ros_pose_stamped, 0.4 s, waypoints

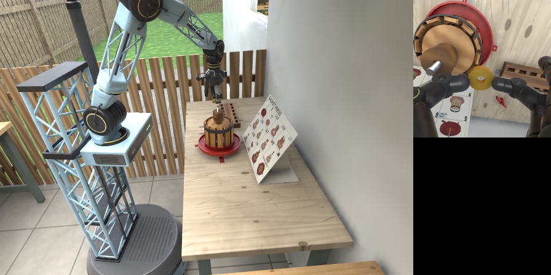R 503 352 262, 0 2 -100, -35 94 2, 30, tips 0 -30 158, 30 94 176, 0 24 160, -30 99 175. Base. Camera 641 -891 829, -14 83 -54, 99 12 -6
pose: {position: {x: 0.5026, y: 0.3520, z: 0.2619}, orientation: {x: -0.176, y: 0.984, z: 0.012, w: 0.002}}
gripper: {position: 0.0304}
thumb: {thumb_x: 0.0000, thumb_y: -0.0299, thumb_z: 0.1582}
index: {index_x: 0.0303, index_y: 0.0940, index_z: 0.1760}
middle: {middle_x: 0.0000, middle_y: 0.0238, middle_z: 0.1602}
ring: {ring_x: -0.0303, ring_y: 0.0992, ring_z: 0.1750}
base: {forward: 0.0000, left: 0.0000, turn_left: 0.000}

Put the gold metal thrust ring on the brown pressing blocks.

pose: {position: {x: 0.5189, y: 0.2833, z: 0.2957}, orientation: {x: -0.176, y: 0.984, z: 0.008, w: -0.003}}
gripper: {position: 0.0157}
thumb: {thumb_x: 0.0000, thumb_y: -0.0219, thumb_z: 0.1548}
index: {index_x: 0.0303, index_y: 0.0940, index_z: 0.1759}
middle: {middle_x: 0.0000, middle_y: 0.0117, middle_z: 0.1544}
ring: {ring_x: -0.0303, ring_y: 0.0990, ring_z: 0.1752}
base: {forward: 0.0000, left: -0.0001, turn_left: 0.000}
